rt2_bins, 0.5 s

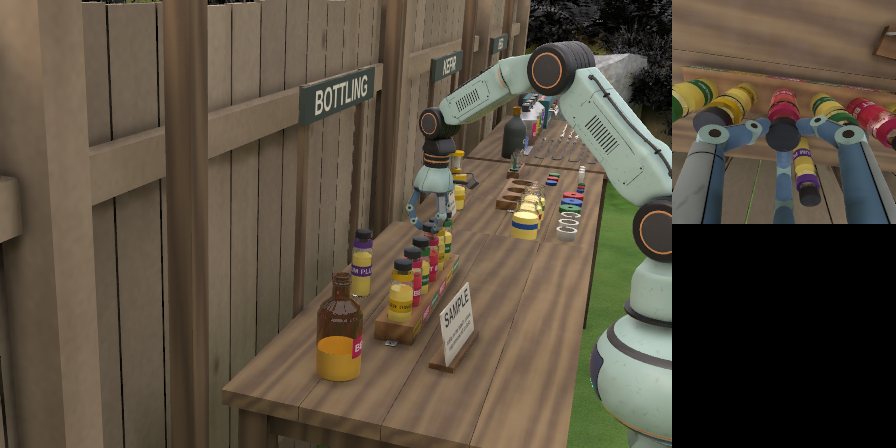R 502 -284 179, 1 0 -100, 38 93 0, 32, tips 0 -25 145, 20 12 144, -20 11 144. Base. Camera 117 1528 743, 31 -90 -30, -94 -34 4

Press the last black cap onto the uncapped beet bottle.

0 128 128 110 128 128 128 226 128 128 128 128 128 128 129 128 127 128 128 128
